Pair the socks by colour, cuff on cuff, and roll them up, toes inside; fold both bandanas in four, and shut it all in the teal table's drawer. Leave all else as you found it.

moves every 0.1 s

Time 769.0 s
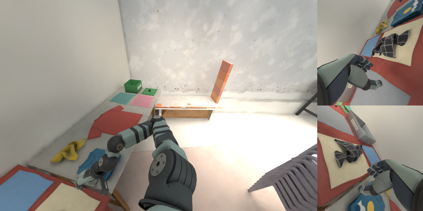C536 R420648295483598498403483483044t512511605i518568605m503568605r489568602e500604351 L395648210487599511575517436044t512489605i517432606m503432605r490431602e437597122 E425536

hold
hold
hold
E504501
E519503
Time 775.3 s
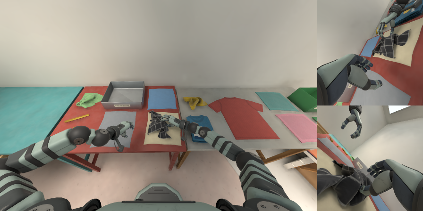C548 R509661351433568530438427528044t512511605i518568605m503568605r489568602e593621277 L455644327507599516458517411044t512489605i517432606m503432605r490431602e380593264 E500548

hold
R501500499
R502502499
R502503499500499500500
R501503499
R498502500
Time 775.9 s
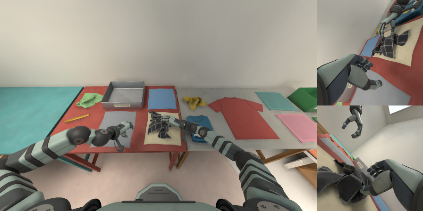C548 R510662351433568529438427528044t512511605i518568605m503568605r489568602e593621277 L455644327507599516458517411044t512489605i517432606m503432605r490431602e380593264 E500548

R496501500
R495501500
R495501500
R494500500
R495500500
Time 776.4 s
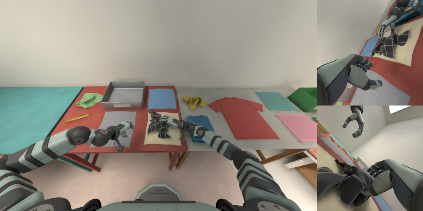C548 R507663352433568529437427528044t512511605i518568605m503568605r489568602e590622278 L455644327507599516458517411044t512489605i517432606m503432605r490431602e380593264 E500548

hold
R500500499
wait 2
R501497499t500504500i500497500m500496500r500496500
R502494499t500506500i500493500m500493500r500493500
R502493499501501500500i500490500m500493500r500490500
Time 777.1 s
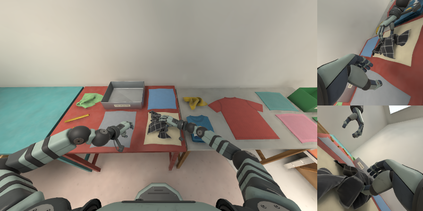C548 R507663352433568529437427528039t512514605i518565605m503565605r489565602e591622278 L455644327507599516458517411044t512489605i517432606m503432605r490431602e380593264 E500548

R502493499t500505500i500495500m500495500r500495500
R501494499t500504500i500495500m500495500r500495500
R501495499t500504500r500498500
R501495498t500501500i500499500m500499500r500497500
R501495498t500506499i500496499m500498499r500495500
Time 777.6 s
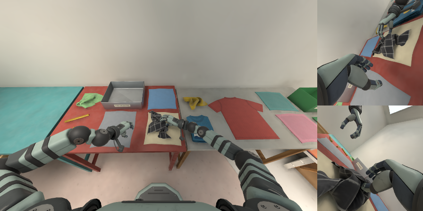C548 R507660352433568530438427528026t513519605i518558605m503558605r489558602e592621278 L455644327507599516458517411044t512489605i517432606m503432605r490431602e380593264 E500548

R501495499t500501500i500499500m500499500r501500500
R500496499t500504500i500498500r500499500
R500497499t500499500i500501500r500503500
Ri500501500
Rt500499500
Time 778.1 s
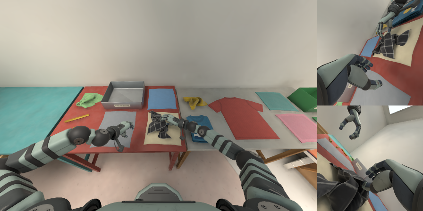C548 R507658352433568530438427528023t513521604i518557605m503557605r489558602e593621278 L455644327507599516458517411044t512489605i517432606m503432605r489431602e380593264 E500548

hold
hold
hold
R500499498
R499499498
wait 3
R502499499t500504500i500497500m500496500r500496500
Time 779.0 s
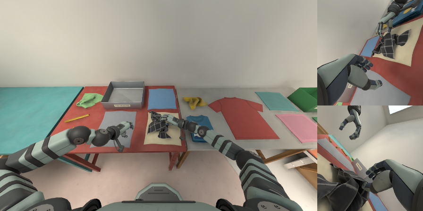C548 R507658351433568530438427528023t513521604i518557605m503557605r489558602e593621278 L455644327507599516458517411044t512489605i517432606m503432605r490431602e380593264 E500548

R503500499499500501500t500505500i500495500m500495500r500495500
R503500499t500505500m500495500r500495500
R503500499t500504500i500495500m500495500r500494500
R503500498t500504500i500495500m500495500r500494500
R502501498t500504500i500495500m500495500r500494500e499503498
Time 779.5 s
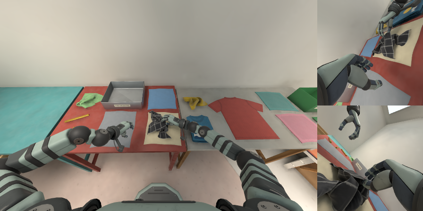C548 R508659351433568530438427528012t513527604i518551605m503551605r489551602e594621277 L455644327507599516458517411044t512489605i517432606m503432605r490431602e380593264 E500548

R502501498t500504500i500495500m500494500r500494500e498503498
R502500498t500504500i500495500m500494500r500494500
Rt500504500i500495500m500494500r500494500
Rt500505500i500494500m500494500r500494500
R501499499t500505500i500494499m500495500r500495499
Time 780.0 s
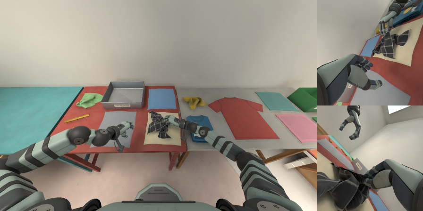C548 R509659351433568530438427528000t513531605i518544606m503542606r489542603e593621276 L455644327507599516458517411044t512489605i517432606m503432605r490431602e380593264 E500548

Rt500507500i500494498
Rt500506499i500496499m500497498
Rt501513496i499492497m501495497
Rt502519492i498489495m501493496
Rt502522490i498486494m501492496
Rt502522491
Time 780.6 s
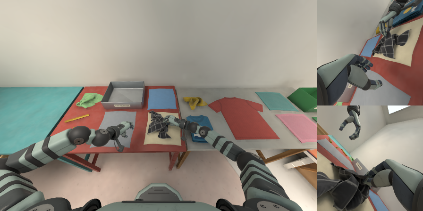C548 R509659351433568530438427528000t511532605i516542605m503539606r489538602e594621276 L455644327507599516458517411044t512489605i517432606m503432605r490431602e380593264 E500548

hold
hold
hold
R498492499
R495485500500500499500
R494482501
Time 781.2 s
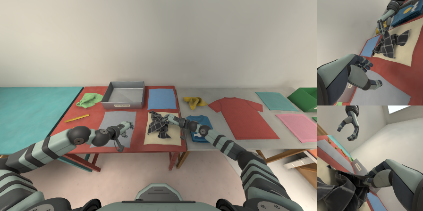C548 R508656351433568530438427528000t511532605i516542605m502539606r489538602e594620277 L455644327507599516458517411044t512489605i517432606m503432605r490431602e380593264 E500548

R494481501
R495478500500501500500
R496474499500503499500
R496471499500504499500e505496500
R496471499500503500500
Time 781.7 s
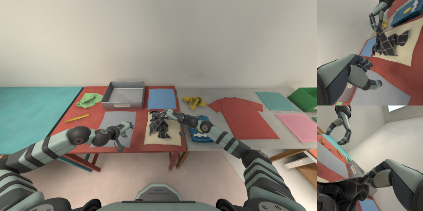C548 R505642352436569532438428531000t511532605i516542605m502539606r489538602e597617278 L455644327507599516458517411044t512489605i517432606m503432605r489431602e380593264 E500548

R496472499500503500500
R496471500500504500500
R496472499500504500500
R496472499500503499500
R496472499500503499500e500493505
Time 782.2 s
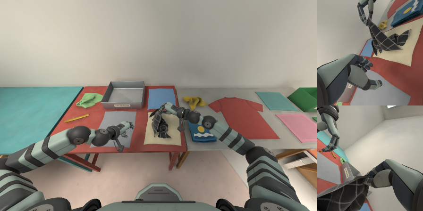C548 R503627352439570536439429535000t511532605i516542605m502539606r489538602e599612279 L455644327507599516458517411044t512489605i517432606m503432605r490431602e380593264 E500548

R496471499500503500500e499494505
R496472499500503500500e499493506
R496471500500504500500
R496472499499504499500
R496473499500503499500e502482510
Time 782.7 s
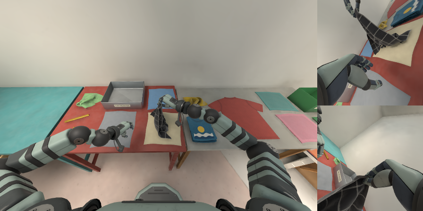C548 R500612352442571540441430540000t511532605i516542605m502539606r489538602e599608283 L455644327507599516458517411044t512489605i517432606m503432605r490431602e380593264 E500548

R498483499500502500500
hold
hold
hold
hold
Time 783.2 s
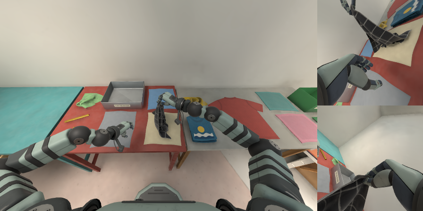C548 R500609353442571541442429541000t511532605i516542605m502539606r489538602e600604284 L455644327507599516458517411044t512489605i517432606m503432605r490431602e380593264 E500548

R500499498
hold
hold
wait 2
R502489498500501500500
R503478497499502501500
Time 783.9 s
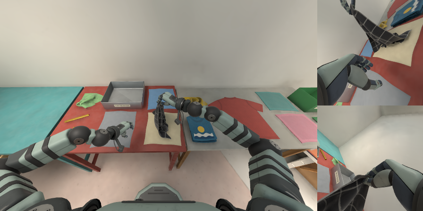C548 R500609352442571541442430541000t511532605i516542605m502539606r489538602e600604284 L455644327507599516458517411044t512489605i517432606m503432605r490431602e380593264 E500548

R503474496499502501500
R503474495499502501500
R503474495499503501500
R502474495e504481504
R503474496499502501500
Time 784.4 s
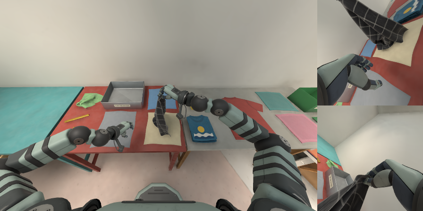C548 R502594351443571542445429545000t511532605i516542605m502538606r489538602e602595286 L455644327507599516458517411044t512489605i517432606m503432605r490431602e380593264 E500548

R503475496499503501500
R503475495499503501500
R503474495499502501500
R503474495499502501500
R503474496499502501500e503478502
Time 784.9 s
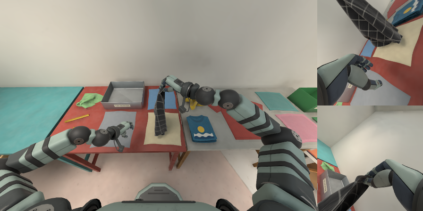C548 R503582349444571543449429549000t511532605i516542605m502538605r489538602e603586288 L455644327507599516458517411044t512489605i517432606m503432605r490431602e380593263 E500548

R504476495499502501500
R504476494500503501500
R504476493499503501500
R504477493499502501500
R504477494499502501500
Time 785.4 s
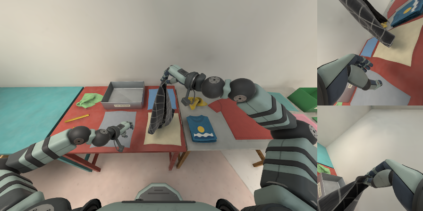C548 R505568347445570545453429552000t511532605i516542605m503538605r489538602e604576288 L455644327507599516458517411044t512489605i517432606m503432605r490431602e380593264 E500548

R504476494499502501500
R504476493499502501500e500479498
R504477493500503501500
R504477494500503501500
R504476493499502501500
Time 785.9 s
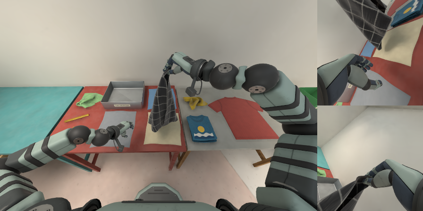C548 R507554344446570547457429556000t512532605i516542605m503538605r489538602e604566287 L455643327507599516458517411044t512489605i517432606m503432605r490431602e380593264 E500548

R504477493499502501500
R504479494499502501500
R502486496
R501495498
hold
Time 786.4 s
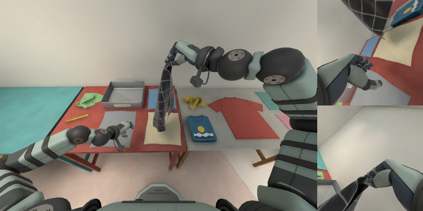C548 R509546342446570547459429558000t512532605i516542605m503538605r489538602e603560286 L455643327507599516458517411044t512489605i517432606m503432605r490431602e380593264 E500548

hold
hold
hold
hold
hold
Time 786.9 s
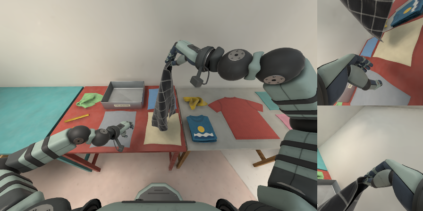C548 R509546342446570547459429558000t512532605i516542605m503538605r489538602e603560286 L455643327507599516458517411044t512489605i517432606m503432605r490431602e380593264 E500548

hold
hold
hold
hold
hold
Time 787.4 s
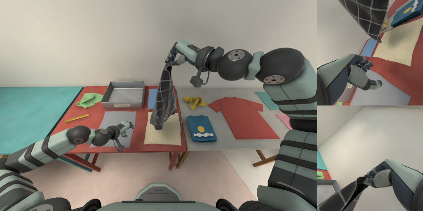C548 R509546342446570547459429558000t512532605i516542605m503538605r489538602e603560286 L455643327507599516458517411044t512489605i517432606m503432605r489431602e380593264 E500548

hold
hold
hold
hold
hold
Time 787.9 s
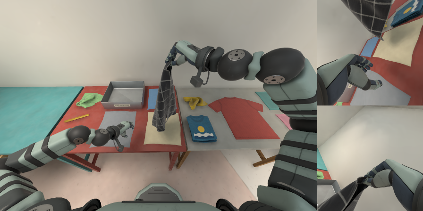C548 R509546342446570547459429558000t512532605i516542605m503538605r489538602e603560286 L455643327507599516458517411044t512489605i517432606m503432605r490431602e380593264 E500548

hold
hold
hold
hold
hold
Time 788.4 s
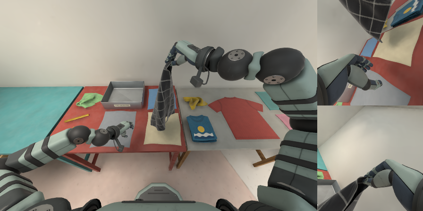C548 R509546342446570547459429558000t512532605i516542605m503538605r489538602e603560286 L455643327507599516458517411044t512489605i517432606m503432605r490431602e380593264 E500548

hold
hold
hold
hold
hold
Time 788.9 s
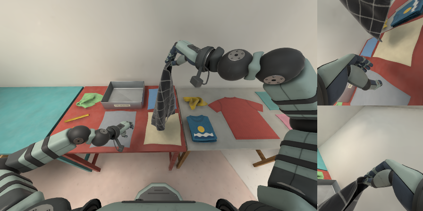C548 R509546342446570547459429558000t512532605i516542605m503538605r489538602e603560286 L455643327507599516458517411044t512489605i517432606m503432605r490431602e380593264 E500548

hold
hold
hold
hold
hold
hold
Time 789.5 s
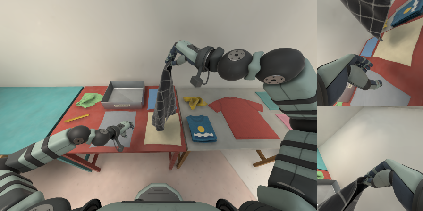C548 R509546342446570547459429558000t512532605i516542605m503538605r489538602e603560286 L455643327507599516458517411044t512489605i517432606m503432605r490431602e380593264 E500548

hold
hold
hold
hold
hold
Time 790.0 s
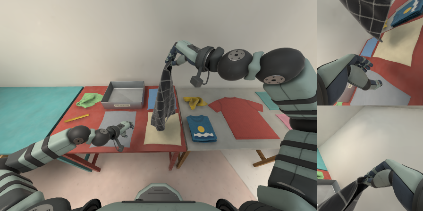C548 R509546342446570547459429558000t512532605i516542605m503538605r489538602e603560286 L455643327507599516458517411044t512489605i517432606m503432605r490431602e380593264 E500548

hold
hold
R502499497494503503500
R504498496488506505500
R505497496487506505500
R504498496487506505500e495493503
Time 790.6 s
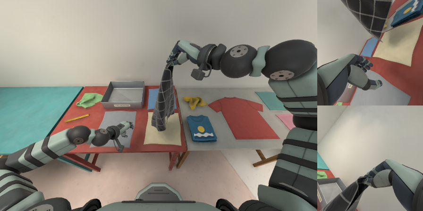C548 R510546341444573540468437571000t512532605i516542605m503538605r489538602e602557286 L455643327507599516458517411044t512489605i517432606m503432605r490431602e380593264 E500548

R504498496486506506500
R505498496486506506500
R505499496486506505500
R505499496486506505500e499485495
R505498496487506506500e501483491
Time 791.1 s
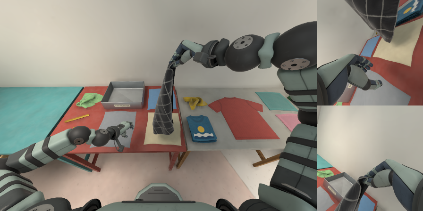C548 R512546340441576528482454587000t512532605i516542605m503538605r489538602e600551286 L455644327507599516458517411044t512489605i517432606m503432605r490431602e380593263 E500548

R505497496487506506500e500485492
R505498496487506505500e497489496
R505499496487506505500e497489496
R504499497486505506500e499488494
R505498496486505506500e499488493
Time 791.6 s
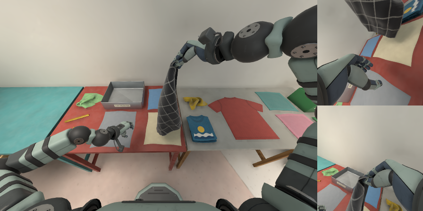C548 R515545338434574514498479598000t512532605i516543606m503538605r489538602e600544282 L455644327507599516458517411044t512489605i517432606m503432605r490431602e380593264 E500548

R505498496487506505500e498488493
R505498496487506505500e498489493
R505498496487506506500e498489493
R505499496486506506500e499491494
R505499496486506505500e498490494
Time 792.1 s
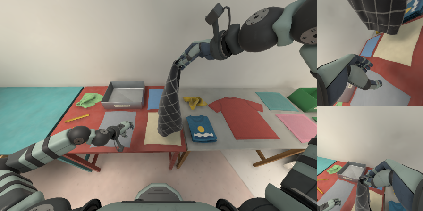C548 R517545336427568504510506599000t512532605i516543606m503538605r489538602e600538278 L455644327507599516458517411044t512489605i517432606m503432605r489431602e380593264 E500548

R505499496487506505500e498490494
R505498496487506506500e499492494
R505499496488505505500e498493494
R503499497492503503500e498495496
hold
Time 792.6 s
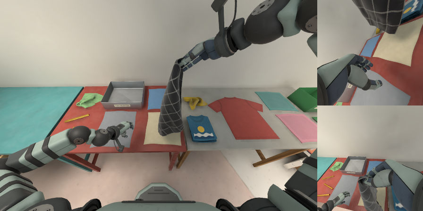C548 R519544335422562497518526595000t512532605i516543606m503538605r489538602e599533274 L455644327507599516458517411044t512489605i517432606m503432605r490431602e380593264 E500548

hold
hold
hold
hold
B500501500
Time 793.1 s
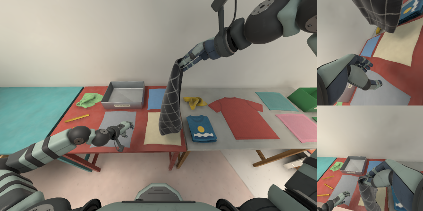C548 R519544335422562497518526595000t512532605i516543606m503538605r489538602e599533274 L455644327507599516458517411044t512489605i517432606m503432605r490431602e380593264 E500548

B499505500
B498510500
B498516500
R497499498 B497523500
B496529500
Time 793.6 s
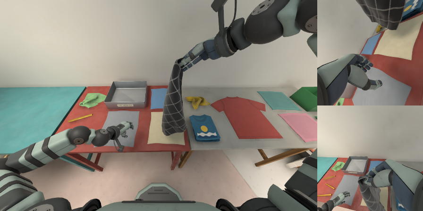C548 R519544335422562497517526595000t512532605i516543606m503538605r489538602e599533274 L454644327507599516458517411044t512489605i517432606m503432605r490431602e381593264 E500548

B494534500
B494539500
B493543500
B493548500
B492552500
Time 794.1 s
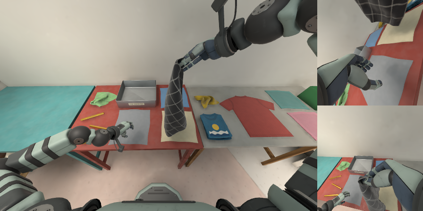C548 R519544335422562497517526595000t512532605i516543606m503538605r489538602e598533274 L455644327507599516458517411044t512489605i517432606m503432605r490431602e380593264 E500548

B492556500
B491559500
B490562500
B490564500
B490566500
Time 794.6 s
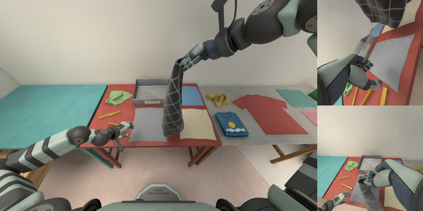C548 R519544335422562497517526595000t512532605i516543606m503538605r489538602e602533275 L455644327507599516458517411044t512489605i517432606m503432605r490431602e384593264 E500548

B490566500
B490566500
B490566500
B490566500
B490565500
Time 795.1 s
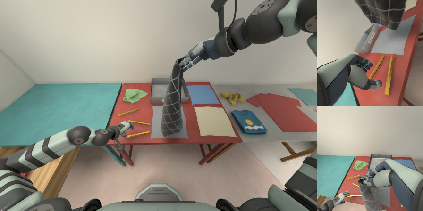C548 R519544335422563497518526595000t512532605i516543606m503538605r489538602e602533275 L455644327507599516458517411044t512489605i517432606m503432605r490431602e384593264 E500548

B490563500
B490561500
B491560500
B492556500
B492552500
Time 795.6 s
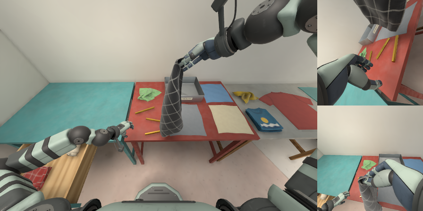C548 R519544335422563497518526595000t512532605i516543606m503538605r489538602e602533275 L455644327507599516458517411044t512489605i517432606m503432605r490431602e384593264 E500548

B493547500
B494543500
B494538500
B494533500
B496528500
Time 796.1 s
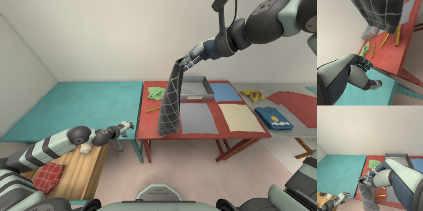C548 R519544335422563497518526595000t512532605i516543606m503538605r489538602e601533274 L455644327507599516458517411044t512489605i517432606m503432605r490431602e383593264 E500548

B497523500
B498516500
B498510500
B499505500
B500504500
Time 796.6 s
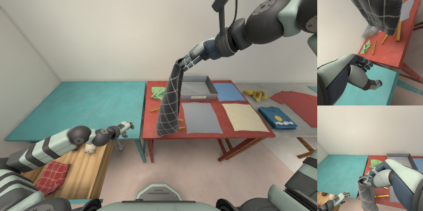C548 R519544335422563497518526595000t512532605i516543606m503538605r489538602e600533274 L455644327507599516458517411044t512489605i517432606m503432605r490431602e381593264 E500548

B501509500
B501517500
B501525500
B502532500
B503538500
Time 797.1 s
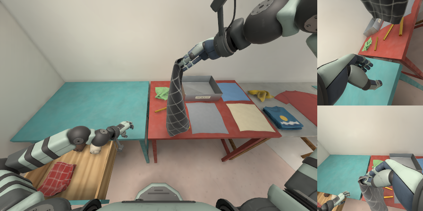C548 R518544335422562497517526595000t512532605i516543606m503538605r489538602e600533274 L454644327507599516458517411044t512489605i517432606m503432605r489431602e382593263 E500548

B503544500
B503549500
B503553500
B503557501
B503561501
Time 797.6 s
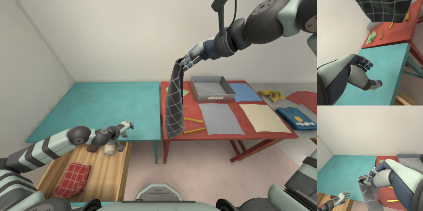C548 R519544335422562497517526595000t512532605i516543606m503538605r489538602e601533274 L455644327507599516458517411044t512489605i517432606m503432605r490431602e383593264 E500548

B504562500
B504564500
B504565500
B504564500
B504563501
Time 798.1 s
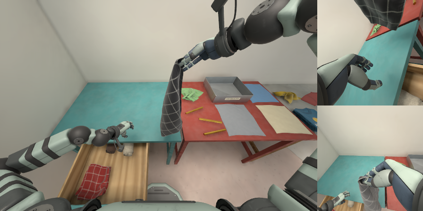C548 R519544335422563497518526595000t512532605i516543606m503538605r489538602e603533274 L455644327507599516458517411044t512489605i517432606m503432605r490431602e384593263 E500548

B503562501
B503559500
B503556500
B503551500
B503546500
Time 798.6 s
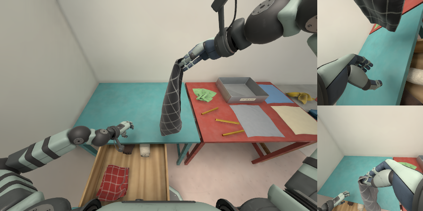C548 R519544335422563497518526595000t512532605i516543606m503538605r489538602e602533274 L455644327507599516458517411044t512489605i517432606m503432605r490431602e384593264 E500548

B503540500
B502534500
B502527500
B501520500
B501513500
